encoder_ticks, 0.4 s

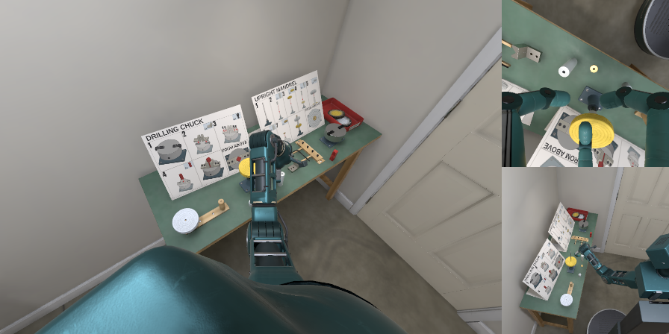R joints -46 33 83 -33 -85 -126, 491 346 165, 9 10 -99, -97 21 -7, 43, tips 0 -31 140, 25 15 136, -26 15 136. Torso joints 717. Base. Head 46 52. Camera 82 54 825, 42 44 -79, 72 -69 0
1520,2422,2996,1670,1076,618,43,0,-31,140,25,15,136,-26,15,136,717,0,0,2048,2574,2643

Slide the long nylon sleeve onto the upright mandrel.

1550,2497,2820,1685,1149,609,38,0,-30,138,21,12,134,-21,12,134,717,0,0,2048,2573,2643
